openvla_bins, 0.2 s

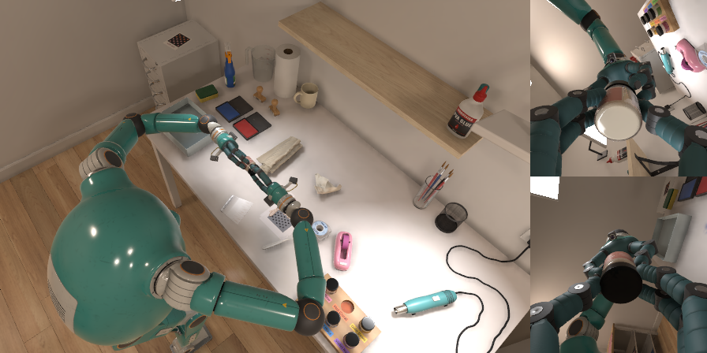R -34 -18 1279, -63 -65 43, 17 43 89, 32, tips 0 -24 145, 12 25 146, -12 25 146. L -62 -42 1298, 63 65 -42, 43 15 89, 29, tips 0 25 145, 12 -19 146, -12 -23 146. Base. Camera 1305, 3 -57 -82

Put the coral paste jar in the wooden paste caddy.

129 127 128 83 81 159 35 128 128 128 128 128 128 128 128 128 129 127 128 174 175 97 30 128 128 128 128 128 128 128 128 128 128 128 128
